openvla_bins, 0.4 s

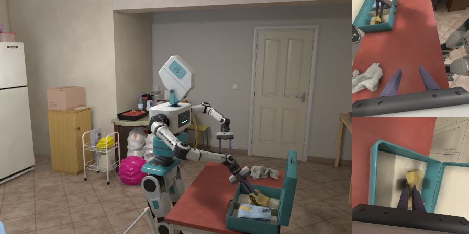R 469 464 1858, 60 80 -6, 72 -57 -39, 11. L 372 278 2355, -6 94 -35, -97 3 23, 60. Base. Camera 895, 0 -98 -21

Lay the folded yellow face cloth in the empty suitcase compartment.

117 139 135 135 125 145 12 128 128 128 128 128 128 119 128 128 128
